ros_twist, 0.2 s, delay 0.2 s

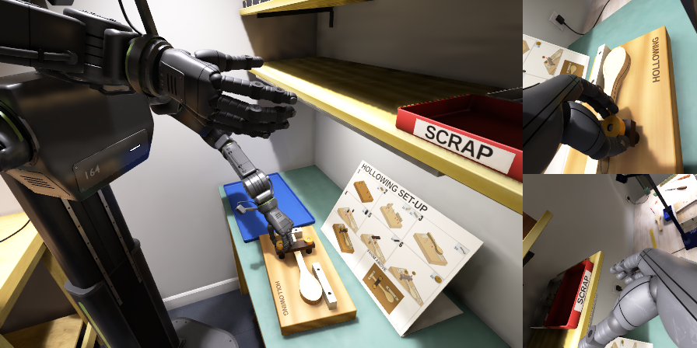R 515 -79 646, 74 65 -16, 59 -75 -30, 81, tips 13 -10 103, 18 89 104, 3 90 105, -11 90 102, -24 88 86. L 413 202 100, -1 -1 -100, -91 41 0, 30, tips 13 -19 104, 20 -61 106, 5 -62 105, -9 -35 48, -19 -35 43. Base. Camera 619 -371 703, -34 80 -49, 93 35 -8

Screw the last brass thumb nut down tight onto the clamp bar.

right_twist: {linear: {x: 0.001, y: -0.002, z: 0.000}, angular: {x: 0.00, y: 0.00, z: 0.00}}
right_gripper: {position: 0.081}
right_thumb: {thumb_x: 0.000, thumb_y: 0.000, thumb_z: 0.000}
right_index: {index_x: 0.000, index_y: 0.000, index_z: 0.000}
right_middle: {middle_x: 0.000, middle_y: 0.000, middle_z: 0.000}
right_ring: {ring_x: 0.000, ring_y: 0.000, ring_z: 0.000}
right_little: {little_x: 0.000, little_y: 0.000, little_z: 0.000}
left_twist: {linear: {x: -0.003, y: 0.002, z: 0.000}, angular: {x: -0.01, y: 0.00, z: 1.37}}
left_gripper: {position: 0.031}
left_thumb: {thumb_x: 0.000, thumb_y: 0.000, thumb_z: 0.000}
left_index: {index_x: 0.000, index_y: 0.000, index_z: 0.000}
left_middle: {middle_x: 0.000, middle_y: 0.000, middle_z: 0.000}
left_ring: {ring_x: 0.000, ring_y: 0.000, ring_z: 0.000}
left_little: {little_x: 0.001, little_y: 0.004, little_z: 0.021}
cmd_vel: {linear: {x: 0.000, y: 0.000}, angular: {z: 0.00}}
